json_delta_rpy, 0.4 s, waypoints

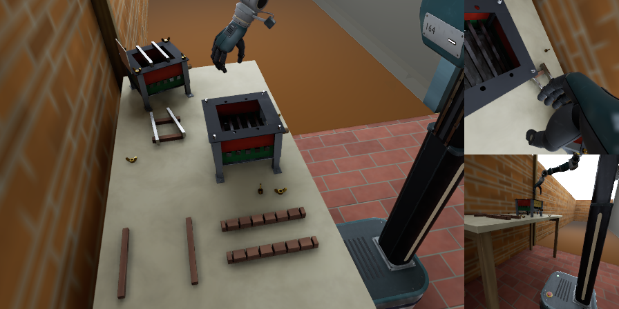R 532 -356 1063, -5 -25 -97, 90 41 -15, 50, tips 15 14 124, 21 80 125, 4 79 125, -13 80 122, -27 82 110. Base. Camera 686 648 1594, -10 -72 -68, -98 18 -4

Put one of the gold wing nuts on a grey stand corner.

{"arm": {"position": {"x": -71.8, "y": -36.2, "z": 2.7}, "rotation": {"roll": -0.4, "pitch": 14.8, "yaw": 22.1}, "thumb": {"thumb_x": -0.1, "thumb_y": -0.2, "thumb_z": 0.0}, "index": {"index_x": 0.0, "index_y": 0.2, "index_z": 0.1}, "middle": {"middle_x": 0.0, "middle_y": 0.7, "middle_z": 0.0}, "ring": {"ring_x": 0.4, "ring_y": -0.4, "ring_z": 0.1}, "little": {"little_x": 0.3, "little_y": 0.1, "little_z": -0.8}}}
